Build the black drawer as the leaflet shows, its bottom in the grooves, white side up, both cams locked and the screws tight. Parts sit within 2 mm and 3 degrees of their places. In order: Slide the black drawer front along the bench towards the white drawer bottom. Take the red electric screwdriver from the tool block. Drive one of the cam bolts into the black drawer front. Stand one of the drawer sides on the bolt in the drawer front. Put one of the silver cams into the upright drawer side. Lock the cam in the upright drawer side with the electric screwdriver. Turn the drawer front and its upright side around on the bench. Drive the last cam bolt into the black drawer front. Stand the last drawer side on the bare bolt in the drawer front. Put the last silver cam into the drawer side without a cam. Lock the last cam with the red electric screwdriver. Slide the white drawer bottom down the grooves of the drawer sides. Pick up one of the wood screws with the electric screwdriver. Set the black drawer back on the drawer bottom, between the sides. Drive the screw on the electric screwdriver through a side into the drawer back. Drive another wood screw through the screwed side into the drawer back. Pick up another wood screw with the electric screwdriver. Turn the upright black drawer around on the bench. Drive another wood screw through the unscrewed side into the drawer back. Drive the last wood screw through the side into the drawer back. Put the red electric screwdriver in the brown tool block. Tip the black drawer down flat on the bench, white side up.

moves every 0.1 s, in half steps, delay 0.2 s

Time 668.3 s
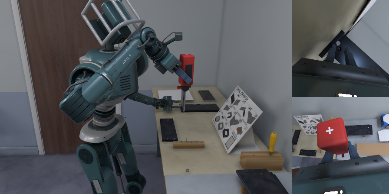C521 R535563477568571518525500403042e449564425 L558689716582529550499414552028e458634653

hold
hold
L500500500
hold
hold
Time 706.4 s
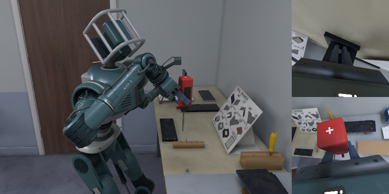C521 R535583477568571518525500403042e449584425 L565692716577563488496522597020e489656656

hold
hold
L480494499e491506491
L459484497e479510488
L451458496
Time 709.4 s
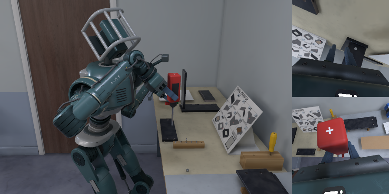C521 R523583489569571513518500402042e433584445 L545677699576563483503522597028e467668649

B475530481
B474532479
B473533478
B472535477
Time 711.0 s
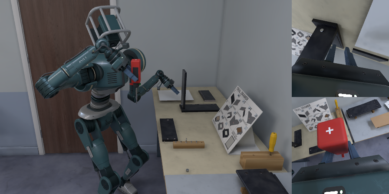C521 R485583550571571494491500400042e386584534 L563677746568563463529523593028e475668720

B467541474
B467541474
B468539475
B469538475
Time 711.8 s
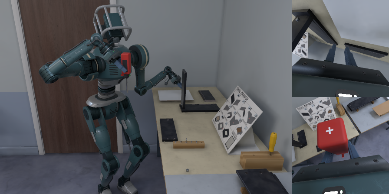C521 R471583587569571483476500403042e371584585 L579677768562563453543523587028e488668756

B474532479
B476530480
B477529482
B478527483
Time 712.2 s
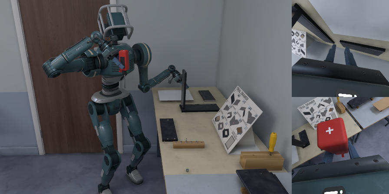C521 R467583603567571478469500405042e367584607 L586677777559563449549523584028e495668770

B479525484
B481523485
B483520487
B485518488
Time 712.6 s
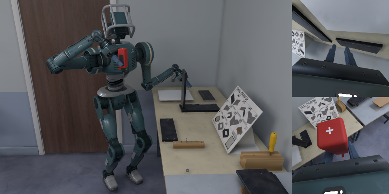C521 R465583616566571475465500406042e365584625 L593677784556563446553523582028e501668781

B486516489
B488514491
B490512493
B493509494
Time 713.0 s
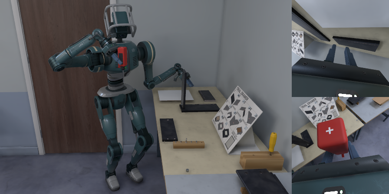C521 R464583625565571473461500408042e364584636 L597677788554563444556523580028e505668788

B495507495
B497504497
hold
hold
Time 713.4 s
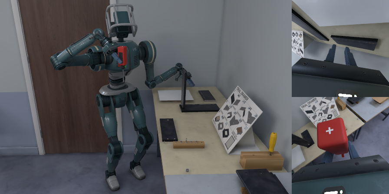C521 R463583629565571472460500408042e364584641 L600677790553563443557523579028e507668791

hold
R523480498490488507500 L513468484505512489540
R548462498479478512500 L527436469511522480540
R560458499476474515500 L534422461513528476540
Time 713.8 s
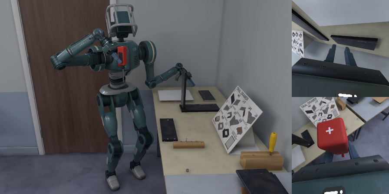C521 R464583629565571472460500408042e366583640 L600677789553563443558522579029e508668792

R556462500476474515500 L531422461512528475540
R551466503476474512500 L527422462512528475540
R552474505476472512500 L527424462512528475540
R552482507476472512500 L526426460513526476534e552480512
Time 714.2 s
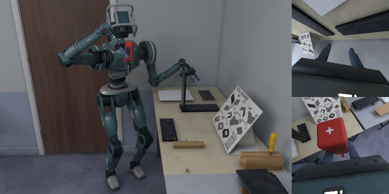C521 R476575628562573472480480404042e382576635 L606660782553558438575503567065e517665796

R549486510476472512500 L522426458513526476500e553480509
R545490512476472512500 L517428458512528475500
R544496513476472512500 L514432461513528476500
R544502518478472511500 L513432459513528476500
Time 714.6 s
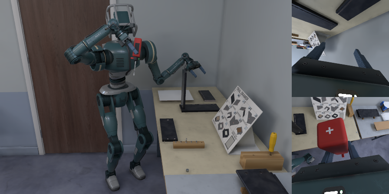C521 R487571630561574472503463407042e393572633 L611644773550555433585483550101e528660799

R543506519478472511500 L512432458512526475500
R539510521478472511500e533490501 L509434457510526476500
R539512524477470509500e528490502 L507436458513528476500
R536516526477470509500 L503440459513528476500
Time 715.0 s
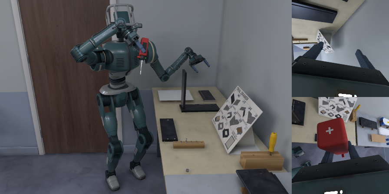C521 R496572634560575472526449418042e402570633 L614629765546553429588463530103e538654802

R535520529478470511500 L500442458513526476500
R535526529480470509500 L497444458513526476500
R534528530479470508500 L497446458513528476500
R530530532479470508500 L496448459513528476500
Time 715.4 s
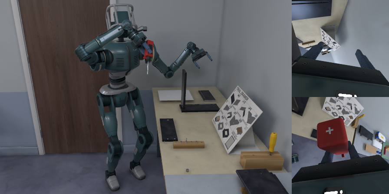C521 R504577639560575473547440435042e408570633 L615616756541552425584446508103e547646803

R527532535479470508500 L491452460513528476500
R525536536480468507500 L490454461513528476500
R525540536480468507500 L488456459513528476500
R525542539480468507500 L486458459513528476500
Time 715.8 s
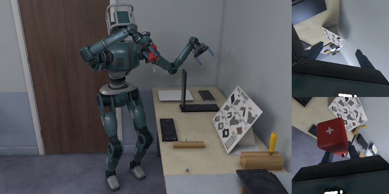C521 R510584646561575475563435458042e413572633 L613606747534553423573433486103e555637804

R523544540479468505500 L485460462514528478500
R522546541479468505500 L483464463514528478500
R517550542479468505500e518510502 L482466461514528478500
R517552545481468504500 L482470464514528478500
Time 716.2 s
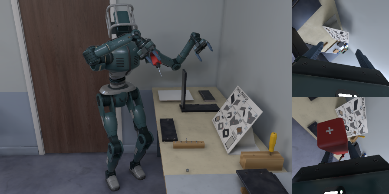C521 R516593654563574479573434484042e418575633 L611597739527556422555424465103e561627804

R515554546481468504500 L480472465514528478500
R514556544482468505500 L479474466512528479500
R513558547481468504500 L476478466512528479500
R511560546481468504500 L475482468514528478500
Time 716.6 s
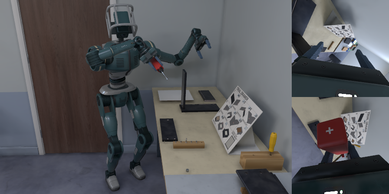C521 R519605664565574483576436512042e422579633 L607591731521560423533422448103e566618804

R509560547481466504500 L475484471514530478500
R507562549481466501500 L475486471515530480500
R506566550481468501500 L475488471513528481500
R503568549481468501500 L473492472513528481500
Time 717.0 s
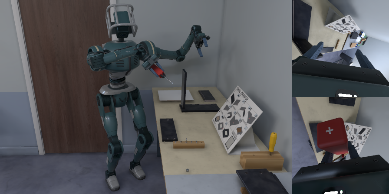C521 R522618674566574489571442539042e427584633 L601587725515565426508424435103e568608804

R501570550481466501500 L473496475516530481500
R501572550483466500500 L471500476516530481500
R500572552483466500500 L472502478515530482500
R497576551483466500500 L472504481515530482500
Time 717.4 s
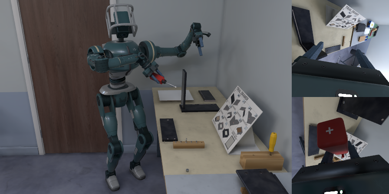C521 R523633684568573495559450563042e433590635 L596585719509572431483433428103e570599804

R495576552483466500500 L470506482515530482500
R493578552483466500500 L471510484517532483500
R493580552482466498500 L471514486518532485500
R491582553483466497500 L472516488517530486500
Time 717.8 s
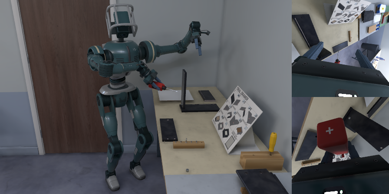C521 R522650695569573503540459582042e438598637 L590586715505578438459445427103e571591803

R490582551483466497500 L473518490517530486500
R487584551483466497500 L473522492517532486500
R487586551485466496500 L472524495517532486500
R495580545488470496500 L473526497518530487500
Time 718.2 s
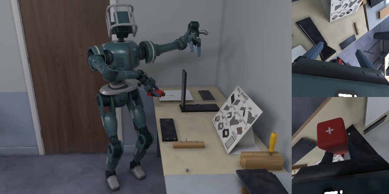C521 R520668707568572511517470594042e444608641 L584590712501586449437461433103e571584801

R504574537490476500500 L474528498519530489500
R519560523493486500500 L476532500519532489500
R529542509 L477534502519532489500
R521520502 L477536506519532489500
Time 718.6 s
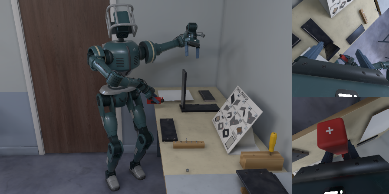C521 R520685716567572518496479598042e449616647 L578596712499592461420476445103e571579799

L477538509519530492500
R500498500 L478542511521530492500
L479542512523530494500
L480546517523532494500
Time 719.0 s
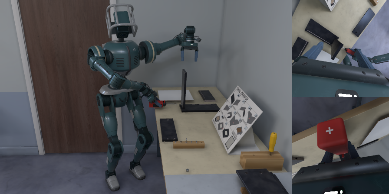C521 R524689716567572518496479598042e450618649 L574604713499597475408489463103e571575796

L481548518521530495500
L485548520522530497500e505498487
L487544519522528497500e506496484
L492528513513518498500
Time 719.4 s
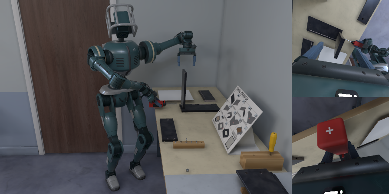C521 R524689716567572518496479598042e450618649 L570614716499600491401498484103e572574794

L496512505504506499500
L498502501
hold
hold
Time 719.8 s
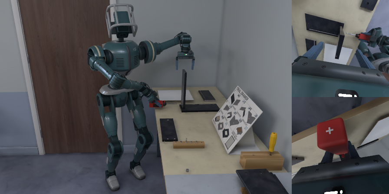C521 R524689716567572518496479598042e450618649 L568619718500600500400500495103e572573792

hold
hold
hold
L500498500
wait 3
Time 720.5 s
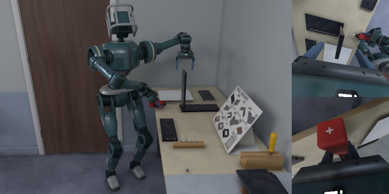C521 R524689716567572518496479598042e450618649 L568618718500600500400500494103e572573792

L502520499500500500460
L504538499500500500460
L504542499500500500461
L502536499
L500534500
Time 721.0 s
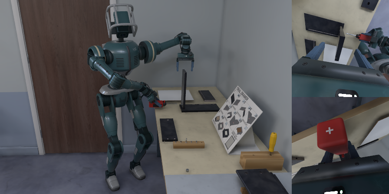C521 R524689716567572518496479598042e450618649 L569623718500600500400500494086e572575792

L500532500
L498520501
hold
hold
